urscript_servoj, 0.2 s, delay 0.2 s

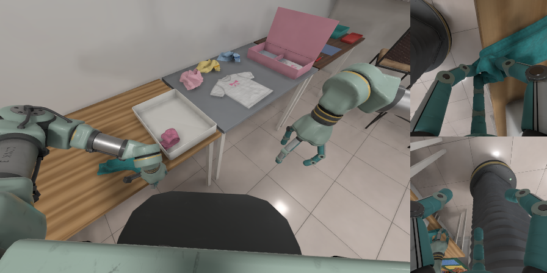R joints 90 62 -87 124 -113 106 26, 377 -259 1000, -10 14 -98, -99 -6 10, 89, tips 0 -53 147, 46 26 146, -46 26 147. L joints 79 42 -120 126 -152 90 129, 355 225 790, 8 15 -99, 48 86 17, 22, tips 0 38 146, 8 -5 147, -9 -5 146. Torso joints 397. Base. Head 3 52. Camera 101 3 1425, 62 3 -79, 5 -100 0
servoj([1.5643, 1.0736, -1.5173, 2.1571, -1.9801, 1.8580, 0.4457]) # right
rq_move(94) # right
set_thumb([0.000, -0.053, 0.147]) # right
set_index([0.046, 0.026, 0.146]) # right
set_middle([-0.046, 0.026, 0.147]) # right
servoj([1.3708, 0.7312, -2.0890, 2.2009, -2.6498, 1.5631, 2.2577]) # left
rq_move(215) # left
set_thumb([0.000, 0.038, 0.146]) # left
set_index([0.008, -0.005, 0.147]) # left
set_middle([-0.009, -0.005, 0.146]) # left
set_torso([0.397])
set_base([0.000, 0.000, 0.0000])
set_head([0.0489, 0.9002])

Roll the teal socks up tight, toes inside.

rq_move(93) # right
set_index([0.046, 0.027, 0.146]) # right
set_middle([-0.046, 0.027, 0.147]) # right
servoj([1.3643, 0.8404, -2.0235, 2.1592, -2.4799, 1.4116, 2.1264]) # left
rq_move(222) # left
set_thumb([0.000, 0.032, 0.146]) # left
set_base([0.000, 0.000, -0.0001])
